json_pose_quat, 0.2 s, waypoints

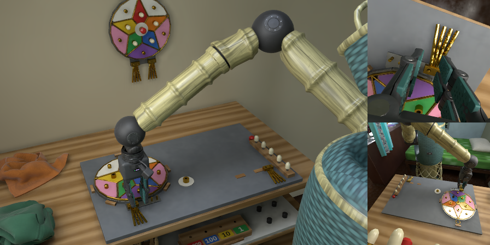R 630 263 849, -1 0 -100, 20 98 0, 28. Camera -221 667 1626, 72 -49 -49, -58 -81 -3
{"arm": {"position": [0.630, 0.263, 0.849], "rotation": [0.004, -0.101, -0.995, -0.001], "gripper": 0.028}}

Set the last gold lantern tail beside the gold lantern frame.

{"arm": {"position": [0.612, 0.177, 0.867], "rotation": [0.002, 0.004, -1.000, -0.002]}}
